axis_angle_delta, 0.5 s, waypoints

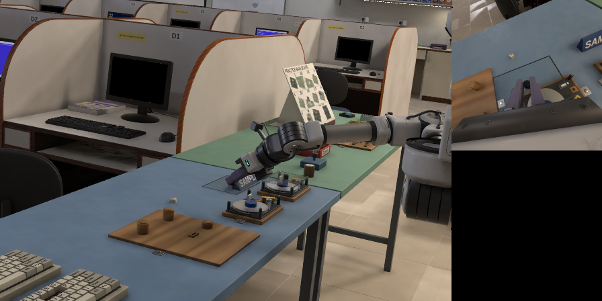R 742 -260 97, 71 -24 -66, -32 -95 0, 15. Camera 241 1366 578, 30 -93 -23, -94 -33 8

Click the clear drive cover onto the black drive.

position: -5.7 -3.7 -1.7; rotation: -0.03 -0.04 1.00 1.8; gripper: 0.8
